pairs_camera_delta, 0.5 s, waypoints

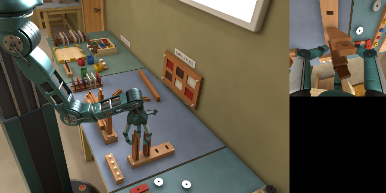R -30 198 1089, 3 93 36, -7 36 -93, 58, tips 0 -37 152, 32 19 153, -32 19 152. Base. Camera 939, 4 -82 -57

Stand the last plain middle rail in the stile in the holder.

position x=-2 y=+31 z=+21 rotation rx=+0.0 ry=+0.0 rz=-0.1 grip=+1 thumb thumb_x=+0 thumb_y=-1 thumb_z=+0 index index_x=+0 index_y=+0 index_z=+0 middle middle_x=+0 middle_y=+0 middle_z=+0 | base forward=+0 left=+0 turn_left=+0.0
